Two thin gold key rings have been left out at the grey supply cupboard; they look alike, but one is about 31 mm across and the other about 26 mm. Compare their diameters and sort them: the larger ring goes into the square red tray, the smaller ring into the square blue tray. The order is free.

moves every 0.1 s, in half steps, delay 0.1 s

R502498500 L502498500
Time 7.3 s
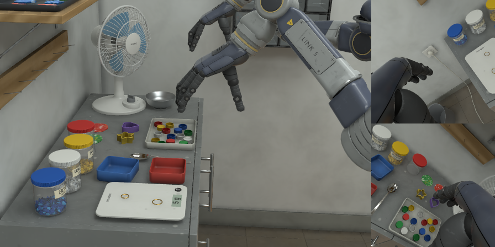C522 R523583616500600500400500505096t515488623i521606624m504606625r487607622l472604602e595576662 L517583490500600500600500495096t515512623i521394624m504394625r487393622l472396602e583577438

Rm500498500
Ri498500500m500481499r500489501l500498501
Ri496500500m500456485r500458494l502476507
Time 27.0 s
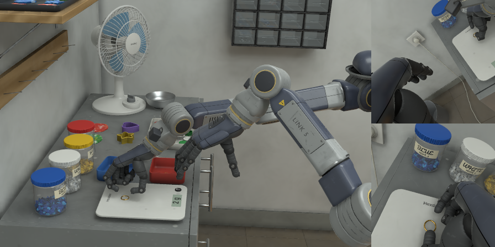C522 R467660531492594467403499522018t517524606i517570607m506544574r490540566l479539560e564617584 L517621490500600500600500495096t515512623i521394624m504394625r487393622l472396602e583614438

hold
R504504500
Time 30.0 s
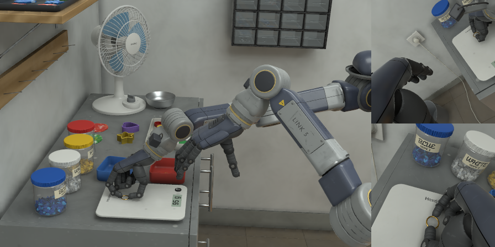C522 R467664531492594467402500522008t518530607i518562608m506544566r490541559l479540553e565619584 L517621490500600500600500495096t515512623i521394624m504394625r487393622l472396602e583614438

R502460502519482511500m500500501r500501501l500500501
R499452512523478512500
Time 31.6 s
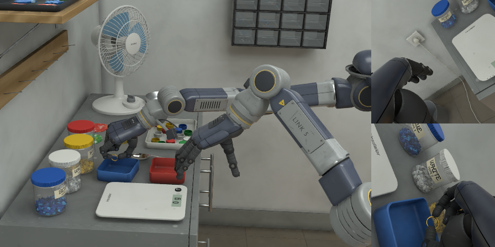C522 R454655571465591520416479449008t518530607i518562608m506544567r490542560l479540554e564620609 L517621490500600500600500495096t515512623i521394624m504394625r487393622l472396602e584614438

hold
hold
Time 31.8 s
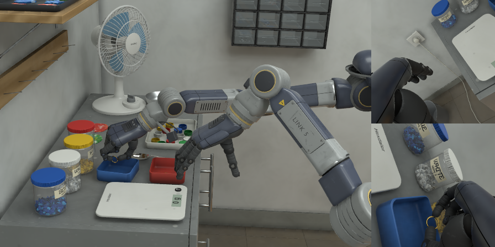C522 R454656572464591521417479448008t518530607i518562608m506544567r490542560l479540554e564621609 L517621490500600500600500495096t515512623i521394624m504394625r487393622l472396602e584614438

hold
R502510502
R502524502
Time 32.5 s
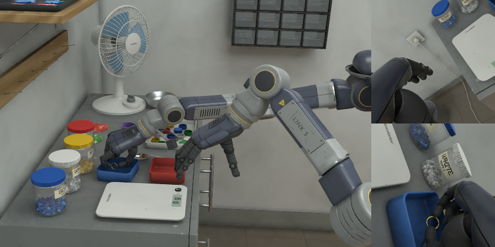C522 R454663572464591521417479448008t518530607i518562608m506544567r490542560l479540554e564624608 L517621490500600500600500495096t515512623i521394624m504394625r487393622l472396602e583614438

R504508502
hold
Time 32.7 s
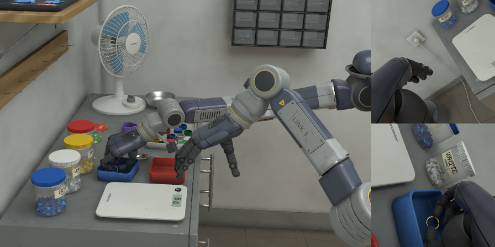C522 R454665572464591521417479448008t518530607i518562608m506544567r490542560l479540554e565625608 L517621490500600500600500495096t515512623i521394624m504394625r487393622l472396602e583614438

hold
Ri500498499
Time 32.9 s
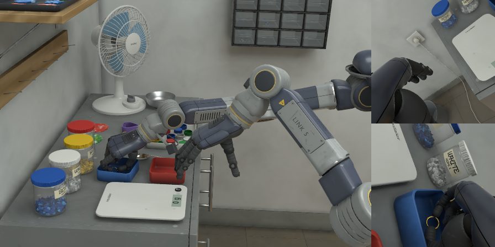C522 R454665572464591521417479448008t518530607i518562608m506544567r490542560l479540554e565625608 L517621490500600500600500495096t515512623i521394624m504394625r487393622l472396602e583614438

R504494500t501500500i500499500
R504480500t500498500i500502500
R504464502t500496501i500503500
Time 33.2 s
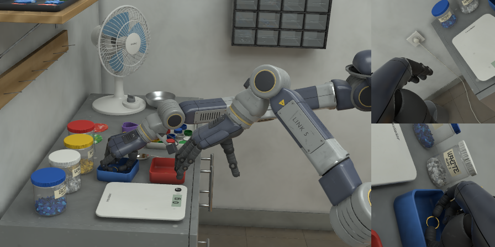C522 R454665572464591521417479448008t518530607i518562608m506544567r490542560l479540554e565625608 L517621490500600500600500495096t515512623i521394624m504394625r487393622l472396602e583614438

R504442502t499494500i499507500m500500501r500500501l500500501
R508424503t498489500i498513499m500499504r500499503l500500502
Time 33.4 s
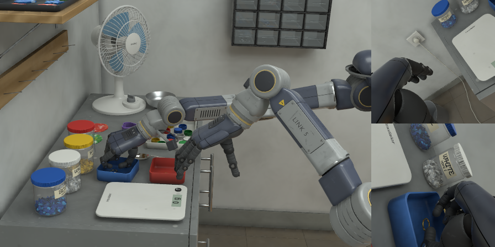C522 R454661572464591521417479448011t518528607i518563608m506544567r490542560l479540554e564624609 L517621490500600500600500495096t515512623i521394624m504394625r487393622l472396602e583614438

R524412504t498491500m500499505r500498503l500500503e498462528
R543412509t498495499m500500504r500498503l500500502e501470546
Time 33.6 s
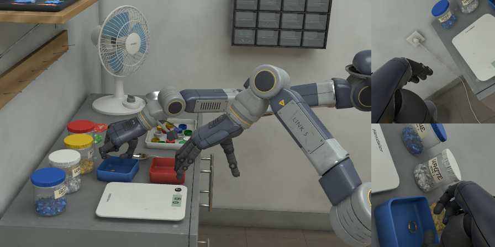C522 R454653572464591521417479448020t517522607i517570608m506544569r490541561l478540555e564621610 L517621490500600500600500495096t515512623i521394624m504394625r487393622l472396602e583614438

R559426512t500499499m500500503r500500502l500500502e510484557
R567444513500500500500r500500502
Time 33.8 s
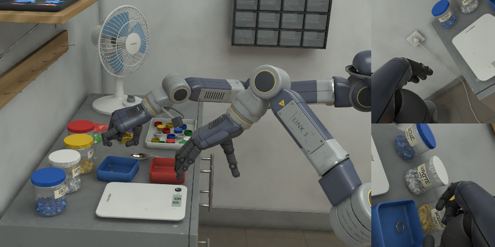C522 R459643572463591521417479448027t516517607i516576607m506543572r490540563l478540557e564617616 L517621490500600500600500495096t515512623i521394624m504394625r487393622l472396602e583614438

R557464510
R544478507r500500502l500499501
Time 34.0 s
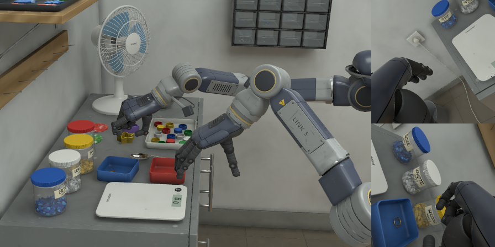C522 R466637574463590521418478448027t516518606i516576607m506543574r491540564l478540558e566616623 L517620490500600500600500495096t515512623i521394624m504394625r487393622l472396602e583614438

R524488504l501499502
hold
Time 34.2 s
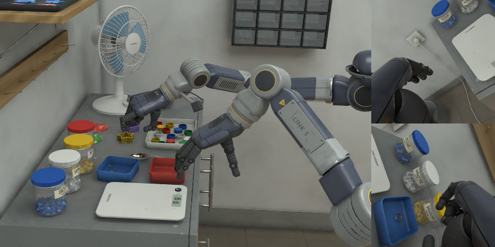C522 R471634574463590521418478448027t516518606i516576607m506543574r491540565l478540558e567617626 L517620490500600500600500495096t515512623i521394624m504394625r487393622l472396602e583614438

hold
hold
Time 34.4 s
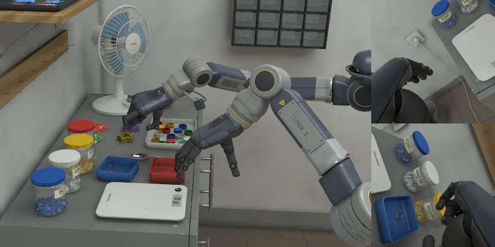C522 R471634575463591521417479448027t516518606i516576607m506543574r491540566l479539560e568617627 L517621490500600500600500495096t515512623i521394624m504394625r487393622l472396602e583614438

hold
hold
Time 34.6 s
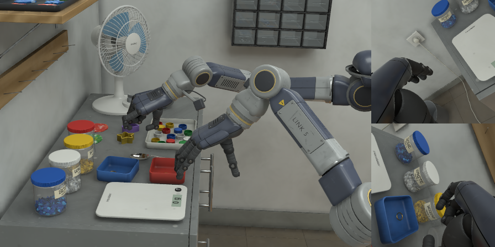C522 R471634574464591521417479448027t516518606i516576607m506543574r491540566l479539560e567617627 L517621490500600500600500495096t515512623i521394624m504394625r487393622l472396602e583614438

hold
R502500500
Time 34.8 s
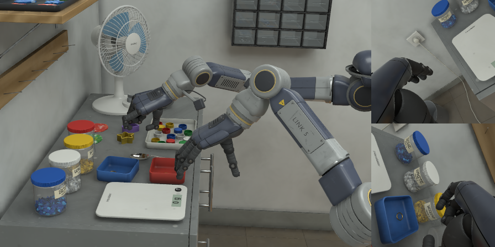C522 R471634574464591521417479448027t516518606i516576607m506543574r491540566l479539560e567617627 L517621490500600500600500495096t515512623i521394624m504394625r487393622l472396602e583614438

hold
hold
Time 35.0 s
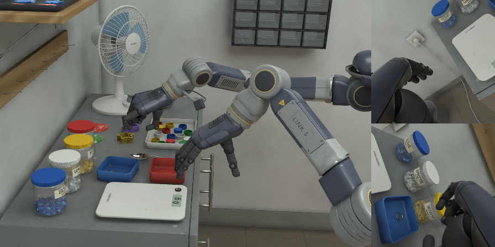C522 R471634574464591521417479448027t516518606i516576607m506543574r491540566l479539560e567617626 L517621490500600500600500495096t515512623i521394624m504394625r487393622l472396602e583614438

hold
hold
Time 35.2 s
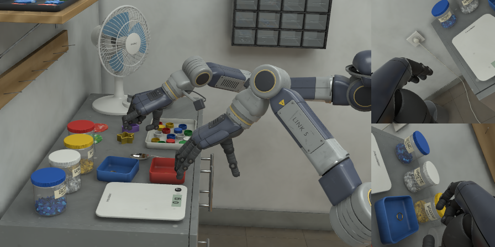C522 R471634574464591521417479448027t516518606i516576607m506543574r491540566l479539560e567617626 L517621490500600500600500495096t515512623i521394624m504394625r487393622l472396602e583614438

done
